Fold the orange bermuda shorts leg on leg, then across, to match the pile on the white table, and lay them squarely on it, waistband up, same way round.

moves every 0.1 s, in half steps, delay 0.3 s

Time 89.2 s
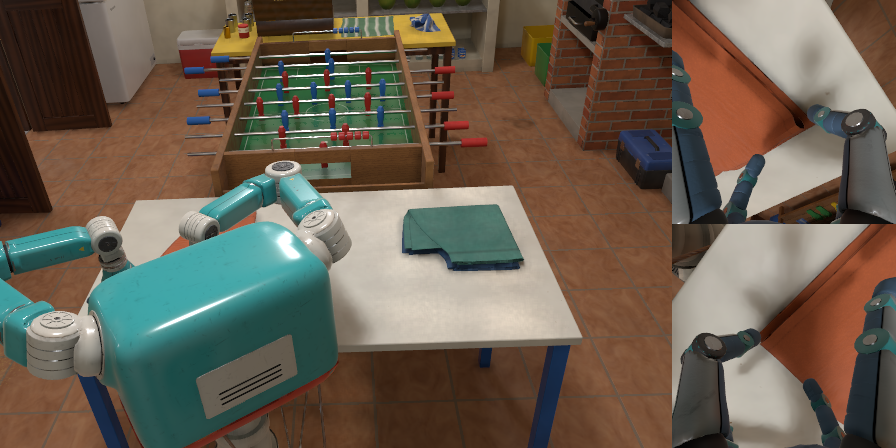C534 R414745540500600510496490599060t500463623i592500612m500536623r406500611e458696592 L360744537500599510504510401060t500537624i597500608m500464623r405500610e304683487

R496498494500496500500 L497496489500498500500 B501499484
R494498494500496500500 L494498486500496500500 B501498483
R492498493500494500500 L491498483500494500500 B501498482
R490496493500494500500 L489496480500492500500 B501497481
R488496492500494500500 L489496480500492500500 B501496480
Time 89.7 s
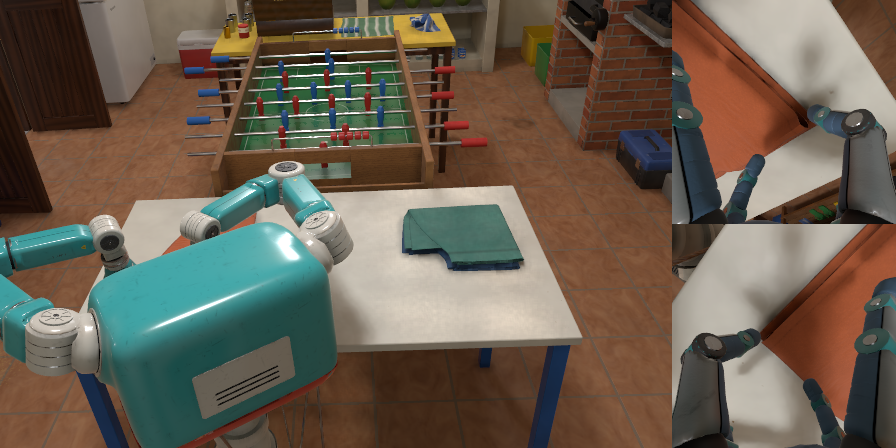C534 R415745541500600509497491600060t500463623i592500612m500536623r406500611e461696591 L361744539500600510502510400060t500537624i597500608m500464623r405500610e304683491

R487498493500492500500 L487498478500492500500 B501495478
R487498493500492500500 L487498478500492500500 B501494478
R485498493500492500500 L487496477500492500500 B501493478
R483498492500490500500 L487496475500492500500 B501492478
R483496491500490500500 L485498473500490500500 B501491478
